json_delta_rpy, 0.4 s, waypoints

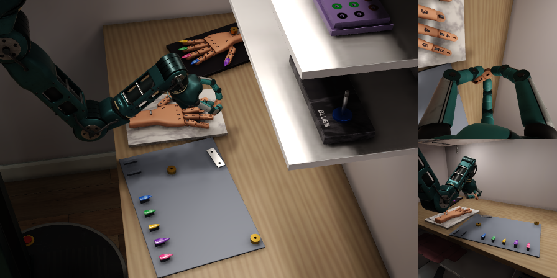R 584 95 141, 75 16 -65, 64 -41 65, 19, tips 0 -17 152, 15 9 152, -16 9 152. Base. Camera 336 -1238 1389, 12 69 -72, 99 -16 0

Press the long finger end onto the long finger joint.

{"arm": {"position": {"x": 2.7, "y": 60.7, "z": 0.3}, "rotation": {"roll": 13.5, "pitch": 24.2, "yaw": -14.1}, "grip": 0.03, "thumb": {"thumb_x": -1.0, "thumb_y": 5.9, "thumb_z": -3.0}, "index": {"index_x": -2.0, "index_y": -3.0, "index_z": -1.1}, "middle": {"middle_x": 6.0, "middle_y": -8.0, "middle_z": -4.0}}, "base": {"forward": 0.2, "left": 0.0, "turn_left": 0.0}}
